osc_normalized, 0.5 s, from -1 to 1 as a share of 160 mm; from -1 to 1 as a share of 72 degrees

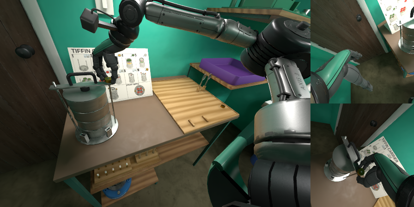R 538 -138 247, -2 -1 -100, 90 43 -2, 29, tips 15 25 124, 24 68 125, 6 69 126, -10 41 62, -22 39 56. L 458 244 282, 0 0 -100, -100 0 0, 96, tips 15 12 123, 21 -106 124, 4 -106 125, -13 -107 122, -28 -104 102. Base. Head -35 29. Camera 163 -52 440, 60 -50 -62, -56 -82 12

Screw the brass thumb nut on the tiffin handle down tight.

[0.000, -0.006, 0.007, 0.005, -0.009, 0.185, 0.39, 0.000, 0.000, 0.000, 0.000, 0.000, 0.000, 0.000, 0.000, 0.000, 0.001, -0.007, 0.016, -0.004, 0.000, 0.017, 0.000, 0.000, 0.000, 0.000, 0.000, 0.000, -1.00, 0.000, 0.000, 0.000, 0.000, 0.000, 0.000, 0.000, 0.000, 0.000, 0.000, 0.000, 0.000, 0.000, 0.000, 0.000, 0.000, 0.000, 0.000, 0.000, 0.000]
